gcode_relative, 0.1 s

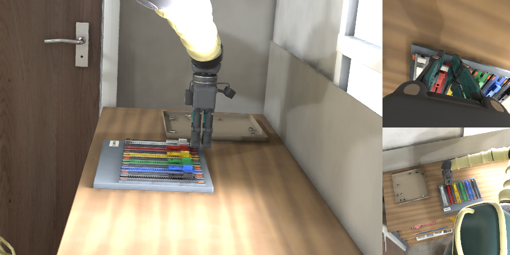R 615 -415 53, 1 0 -100, -55 -84 0, 19. Base. Camera -390 -1676 509, 59 77 -26, 80 -59 6

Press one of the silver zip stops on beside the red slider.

G91 G1 X0.0 Y0.2 Z-3.2 A0.0 B0.0 C0.0 S0.5
